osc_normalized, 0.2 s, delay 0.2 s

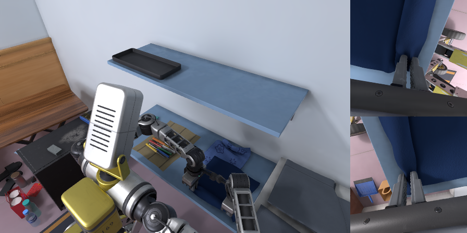R 307 -359 24, 1 0 -100, 100 -1 1, 9. L 305 -174 21, 0 0 -100, -100 1 0, 8. Base. Camera -152 -477 873, 59 51 -63, 64 -76 -3

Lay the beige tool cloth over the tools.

[-0.003, -0.001, -0.004, 0.000, 0.000, 0.000, 0.83, 0.000, -0.003, -0.002, 0.000, 0.000, 0.000, 0.84, 0.000, 0.000, 0.000]
